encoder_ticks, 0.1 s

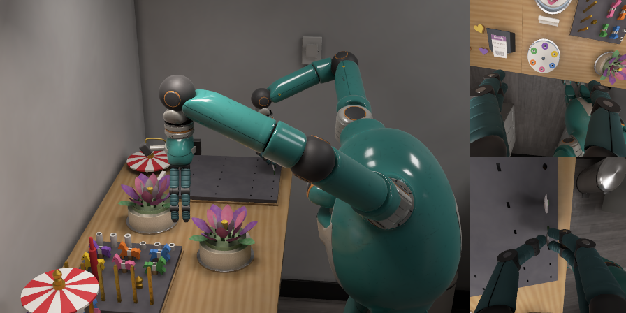R joints 100 117 -108 114 -77 77 18, 272 -510 79, -15 2 -99, -98 10 15, 2, tips 0 -10 146, 12 8 147, -12 8 147. L joints 141 67 -109 52 -60 114 -79, 489 375 440, 0 1 -100, 0 -100 -1, 126, tips 0 75 145, 12 -74 147, -12 -74 147. Torso joints 474. Base. Camera 344 1600 1148, 2 -89 -45, -100 -2 -2
3182,3375,821,3344,1169,2925,2250,2,0,-10,146,12,8,147,-12,8,147,3654,2814,806,2643,1370,3345,1152,126,0,75,145,12,-74,147,-12,-74,147,474,0,0,2048

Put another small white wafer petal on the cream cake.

3182,3375,820,3343,1169,2924,2250,0,0,-5,143,12,6,145,-12,4,146,3654,2814,806,2643,1370,3345,1152,126,0,75,145,12,-74,147,-12,-74,147,474,0,0,2048
